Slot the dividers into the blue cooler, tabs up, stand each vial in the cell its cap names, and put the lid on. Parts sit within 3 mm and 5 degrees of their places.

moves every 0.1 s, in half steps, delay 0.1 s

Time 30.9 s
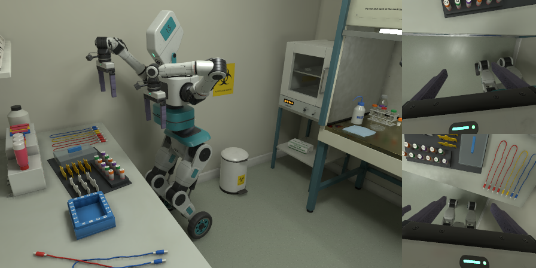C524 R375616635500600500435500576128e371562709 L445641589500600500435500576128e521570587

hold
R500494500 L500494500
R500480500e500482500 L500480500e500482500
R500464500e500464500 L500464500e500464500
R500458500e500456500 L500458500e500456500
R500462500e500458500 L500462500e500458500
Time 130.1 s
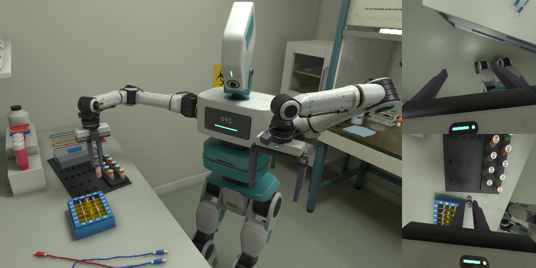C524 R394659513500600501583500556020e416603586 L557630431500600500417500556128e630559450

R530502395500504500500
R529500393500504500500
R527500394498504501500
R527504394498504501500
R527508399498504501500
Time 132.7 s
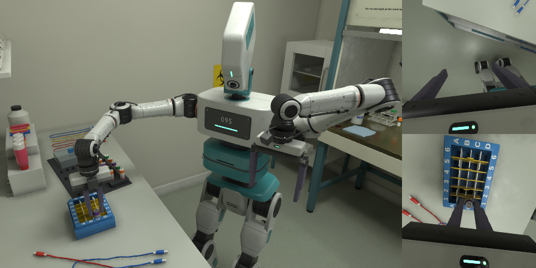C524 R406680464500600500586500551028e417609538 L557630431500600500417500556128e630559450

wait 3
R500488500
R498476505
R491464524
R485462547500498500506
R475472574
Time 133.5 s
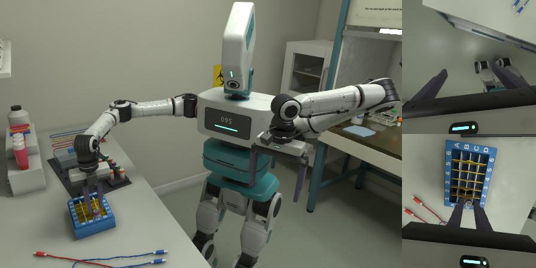C524 R405675466500600500586500551028e416607541 L557630431500600500417500556128e630559450

R468486595500496500500e482486593
R464496606500494500500e486494602
R464500606e494500600
R464502606502496499500
R464500606502494499500
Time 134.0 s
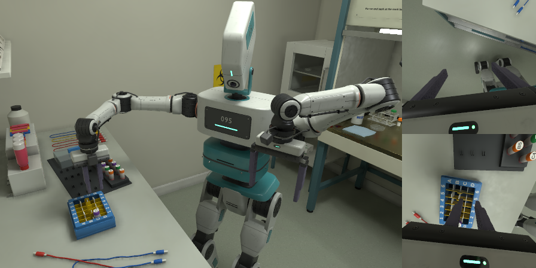C524 R398671489499600499585501553034e413604565 L557630431500600500417500556128e630559450

R464500606
R464500606502496499500
R463500604502494499500
R463500604
R464500606502496499500
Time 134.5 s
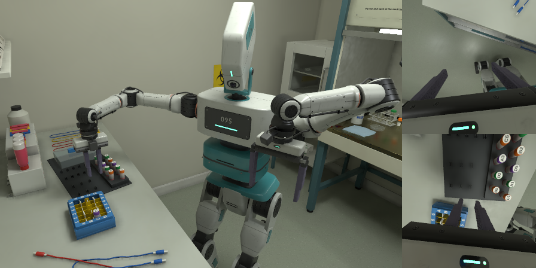C524 R389671518500600500582500557034e417606590 L557630431500600500417500556128e630559450

R464500606500496500500
R464500606500496500500
R466500605503494501500
R465504603
R464508601500496500500
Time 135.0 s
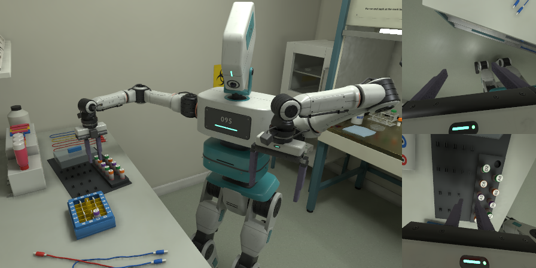C524 R378671550500600500579500561034e426607608 L557630431500600500417500556128e630559450

R468514591
R475520574e517508523 Le500500500
R485524547
R491522522
R497514508503498501500
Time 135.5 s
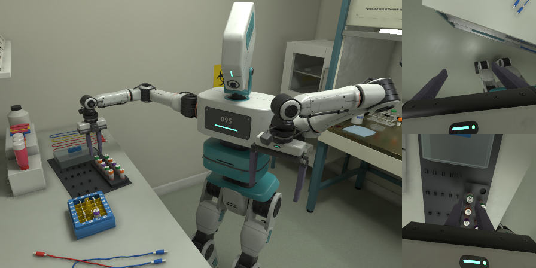C524 R371676571500600499578500563034e432608615 L557630431500600500417500556128e630559450

hold
hold
hold
R500508500
R500518500500500500496
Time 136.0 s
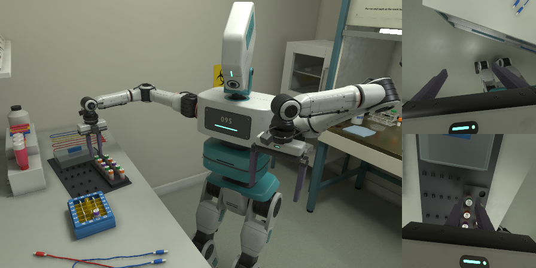C524 R371678572500600500577500563034e432608615 L557630431500600500417500556128e630559450

R502522499
R501518497
R500510500
R500504500
hold
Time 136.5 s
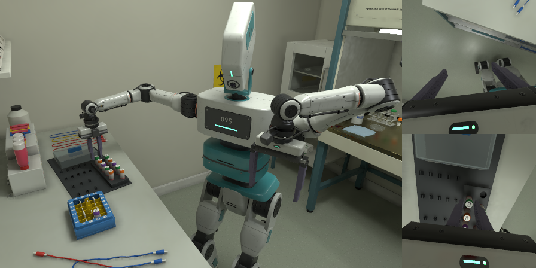C524 R371682572500600500577500563030e432608615 L557630431500600500417500556128e630559450

R500500500500500500470
hold
hold
hold
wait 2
R500490500
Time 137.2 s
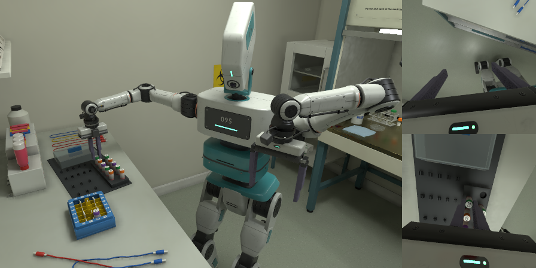C524 R371682572500600500577500563020e432608615 L557630431500600500417500556128e630559450

R500476500
R500454500
R501434497
R506420484
R514418465
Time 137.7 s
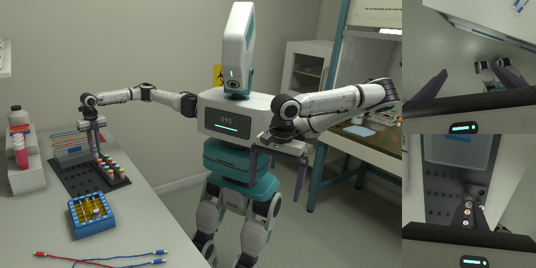C524 R371670572500600500577500563020e432608616 L557630431500600500417500556128e630559450

R525438440500502500500
R533464416500504500500
R537484405499504498500
R538496402499504498500
R540500402499506498500
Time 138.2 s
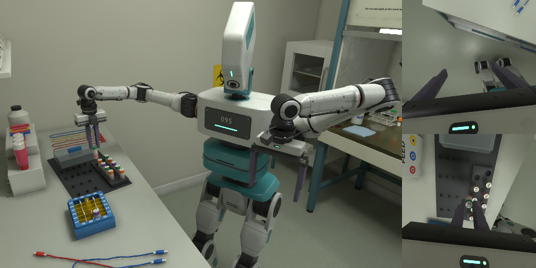C524 R377658554499600500579500562020e427607609 L557630431500600500417500556128e630559450

R540502402
R540502402500504500500
R540500402500504500500e474490439
R538500402498504501500e476488436
R538500402497504499500e478492431
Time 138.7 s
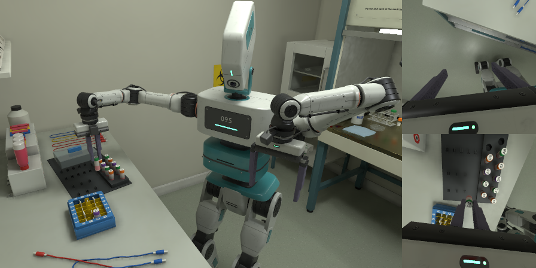C524 R389658524500600501582500558020e419605594 L557630431500600500417500556128e630559450

R538500402499504498500e481492427
R538498402500504500500
R538500402498504501500
R540502402498504501500
R540502402498506501500
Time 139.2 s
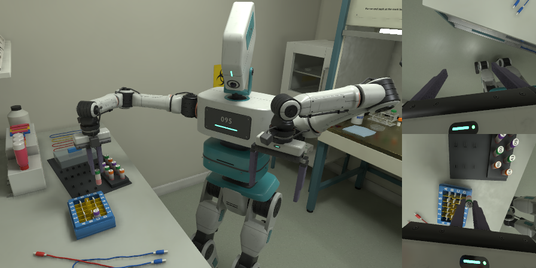C524 R399659498500600501584500554020e413603572 L557630431500600500417500556128e630559450

R537504405
R531508417500502500500
R527512432500502500500
R518514454
R509514476
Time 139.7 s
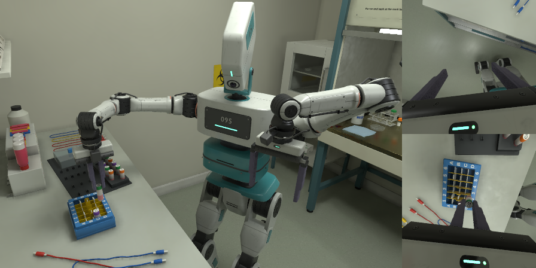C524 R408661475500600501586499552020e414602550 L557630431500600500417500556128e630559450

R503508492
hold
hold
R500512500
R500526500
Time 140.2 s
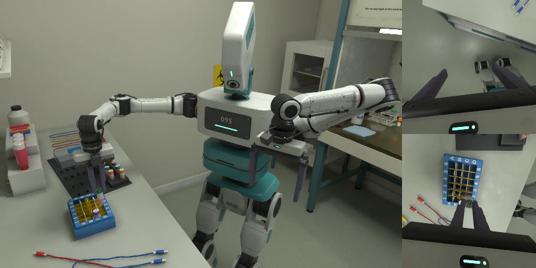C524 R408662473500600500586500552020e415603547 L557630431500600500417500556128e630559450

R500538500
R498544501
R498552501
R500556500
R500546500
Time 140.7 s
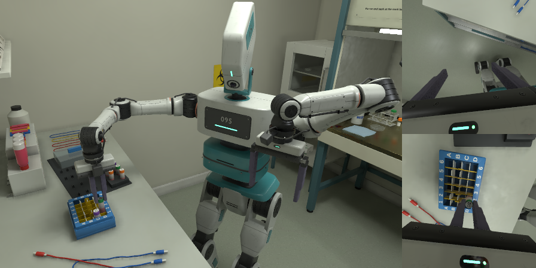C524 R408674473500600501586500552020e414607547 L557630431500600500417500556128e630559450

R500532500498500501510e499504503
R500516500498500501508
hold
hold
hold
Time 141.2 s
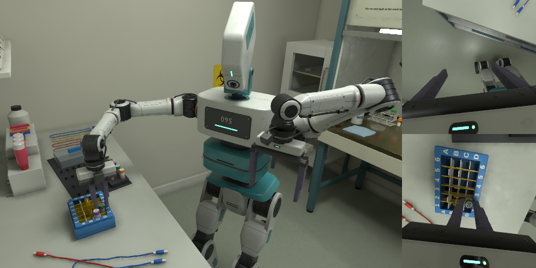C524 R408680473500600500586500552028e414609548 L557630431500600500417500556128e630559450

hold
R500488500
R499476503
R492464517
R484460536500500500506
R473470564500498500500
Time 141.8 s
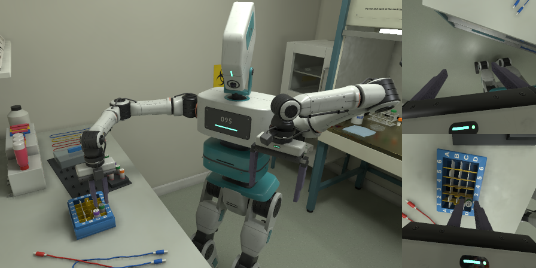C524 R408676475499600500586500552028e414608550 L557630431500600500417500556128e630559450

R463486586502496499500
R459496597501496497500
R463500599499496498500
R466502600500496500500
R466500600503496501500
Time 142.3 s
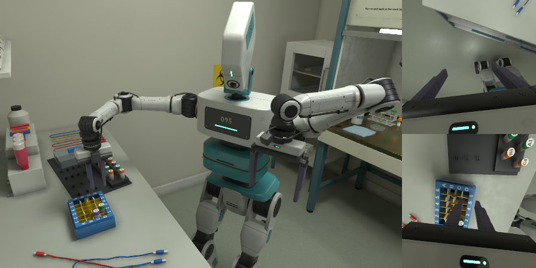C524 R399672497500600499584500554034e413607571 L557630431500600500417500556128e630559450

R466500600502496499500
R468500601502496499500
R473500601502496499500
R475500602500496500500
R475500602500496500500
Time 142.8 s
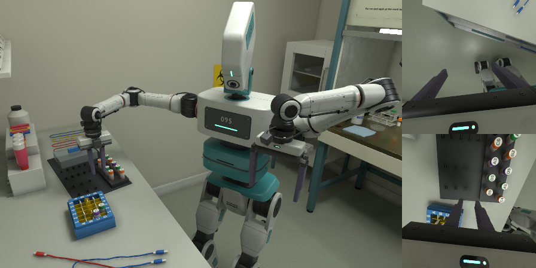C524 R390672525500600500582500557034e419607595 L557630431500600500417500556128e630559450

R478500603502496499500
R481500604502496499500
R483500603503496501500
R485502604501496502500e546506556 Le500500500
R486504602500496500500e546508551
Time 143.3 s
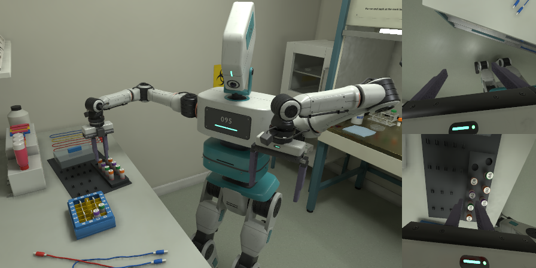C524 R385672553500600500579500561034e431606613 L557630431500600500417500556128e630559450

R489514589500496500500e539504539
R492524568e529500528
R496526539e516498515
R499522516e503498505
R500514504e500500500
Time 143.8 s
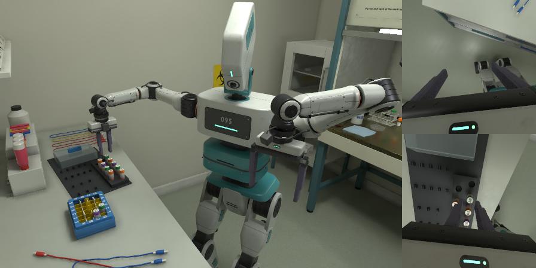C524 R383676574500600499578501563034e440607623 L557630431500600500417500556128e630559450

Re497500499
R500500500
hold
R500502500
R500508500
R500516500500500500496
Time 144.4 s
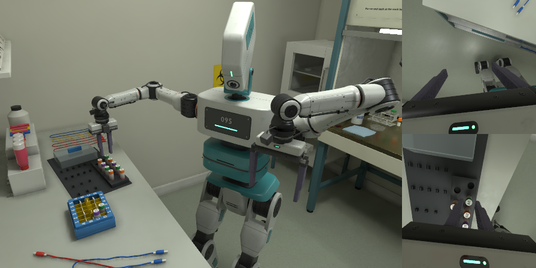C524 R383678575500600500578500563034e441607623 L557630431500600500417500556128e630559450

R500520500
R500520500
R499512498
R500504500
hold
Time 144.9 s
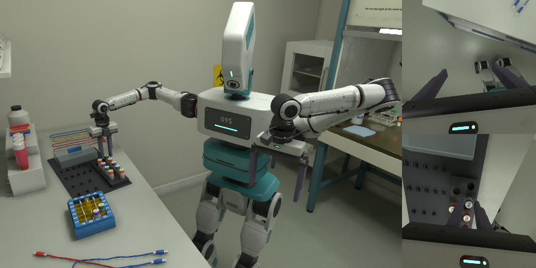C524 R383682575500600500578500563030e440607623 L557630431500600500417500556128e630559450

R500500500500500500470
R500500500
hold
hold
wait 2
R500488500
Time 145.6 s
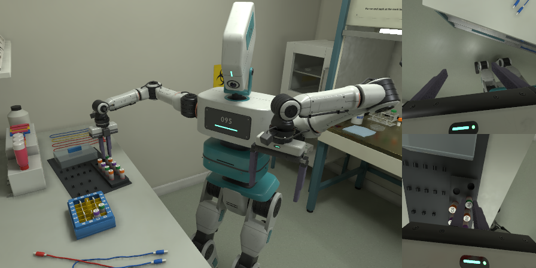C524 R383682575500600500578500563020e440607623 L557630431500600500417500556128e630559450

R500472500
R500450500
R500430496e494504496
R500416476e482506484
R499418452e465502468
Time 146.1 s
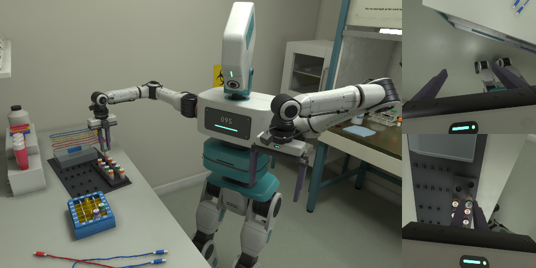C524 R383669574500600500578501563020e440607623 L557630431500600500417500556128e630559450

R499442423502502499500
R497470400502504499500
R496490389500506500500
R496498389500506500500
R496500389498506501500
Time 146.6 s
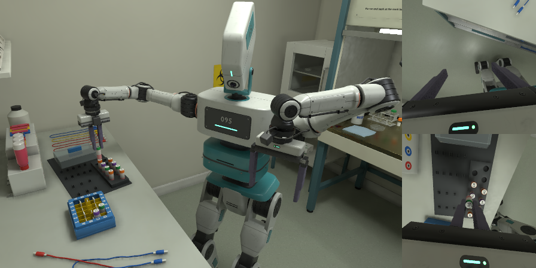C524 R382658550500600501580500560020e428606610 L557630431500600500417500556128e630559450

R496502389498506501500
R496502389498506501500
R496500389498506501500
R498500388500506500500
R496500389500506500500e480490401 Le500500500
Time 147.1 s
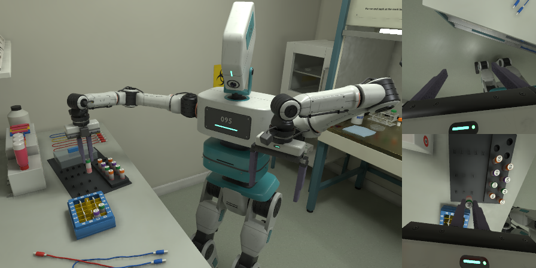C524 R380659519501600500583499555020e416606587 L557630431500600500417500556128e630559450

R496502389499506503500
R497502391
R498508403498504501500
R497512419
R497514446
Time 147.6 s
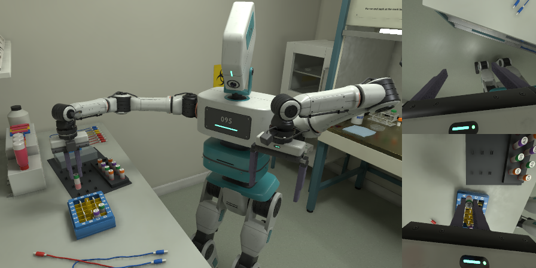C524 R379660491501600501586499551020e413604559 L557630431500600500417500556128e630559450

R498514472
R499510489
hold
hold
hold
R498510501
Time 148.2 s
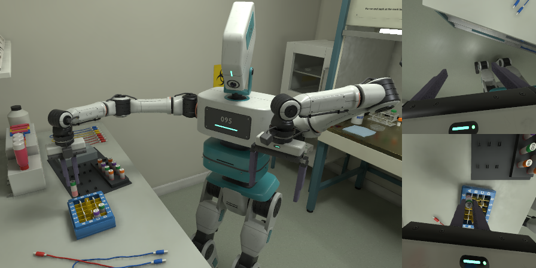C524 R379662485500600500586500551020e414605551 L557630431500600500417500556128e630559450

R498524501
R498538501
R500546500
R500554500
R500556500
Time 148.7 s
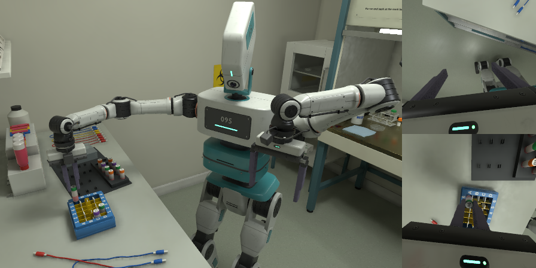C524 R379670485500600500586500551020e414608551 L557630431500600500417500556128e630559450

R500544500
R500530500500500500510
R500516500500500500508
hold
hold
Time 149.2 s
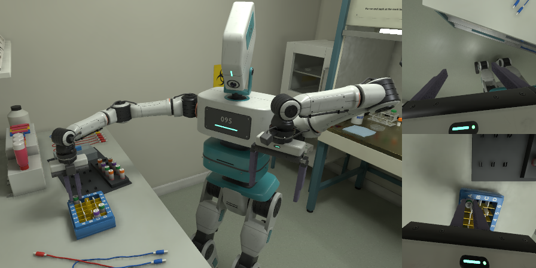C524 R379680485500600500586499551020e414612551 L557630431500600500417500556128e630559450

hold
hold
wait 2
R500490500
R500478504
R500466518
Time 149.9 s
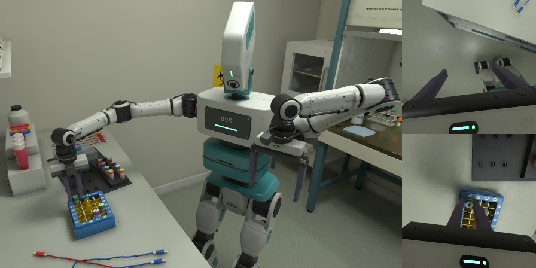C524 R379680485500600500586500551028e414612552 L557630431500600500417500556128e630559450

R499462536
R498470565500498500500
R497484588500496500506
R499494600500494500500
R499498600500494500500
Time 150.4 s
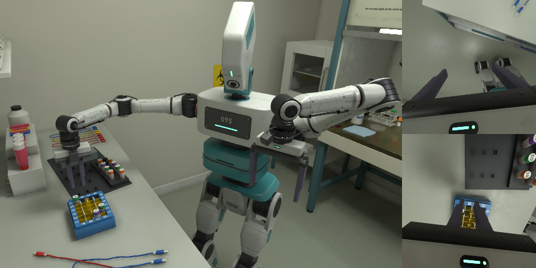C524 R378672499500600500585500553028e413609566 L557630431500600500417500556128e630559450

R497500601502494499500
R497500601501494497500
R498502603501494497500
R498500603502494499500
R497500601502494499500
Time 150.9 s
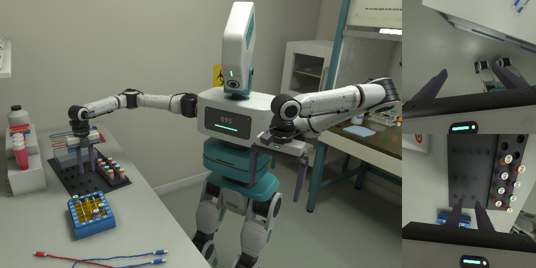C524 R378672526500600500582500558034e417608591 L557630431500600500417500556128e630559450

R497502601500494500500
R497504601500494500500
R497508597502494499500
R497516583502496499500e531498547
R498522565e526502536
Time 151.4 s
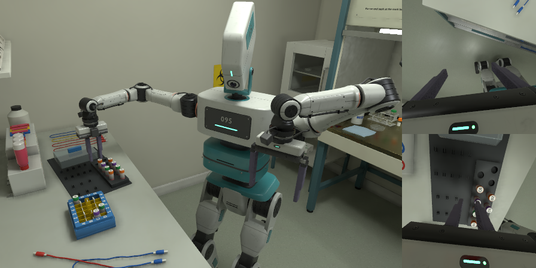C524 R378673554500600500578500562034e428606610 L557630431500600500417500556128e630559450

R499522540
R500520518
R500512504
hold
hold
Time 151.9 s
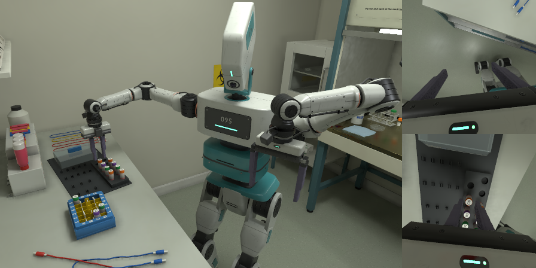C524 R378678564500600500578500563034e432606615 L557630431500600500417500556128e630559450

R500508500
R500518500500500500496
R500522500
R500518500
R500510500
